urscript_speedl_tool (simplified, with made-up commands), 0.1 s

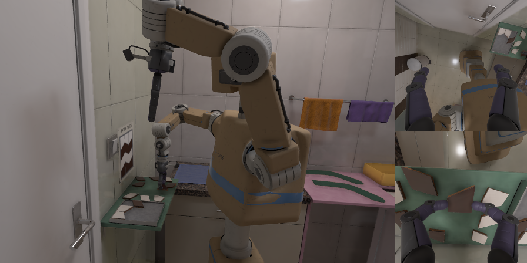R -161 572 1175, 0 100 0, -7 0 -100, 42, tips 0 -32 131, 0 27 131. L -111 90 610, -15 99 -3, -17 0 99, 126, tips 0 75 146, 0 -74 147. Base. Camera 604, 1 22 98, 100 -4 0

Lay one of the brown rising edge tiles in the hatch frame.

right: speedl(in_tool([-0.009, 0.132, -0.008, 0.00, 0.00, -1.72]), a=5)
right: rq_move(201)
right: set_thumb([0.000, 0.000, 0.000])
right: set_index([0.000, 0.000, 0.000])
left: speedl(in_tool([0.000, 0.000, 0.000, 0.00, 0.00, 0.00]), a=5)
left: rq_move(0)
left: set_thumb([0.000, 0.000, 0.000])
left: set_index([0.000, 0.000, 0.000])
set_base([0.000, 0.000, 0.00])
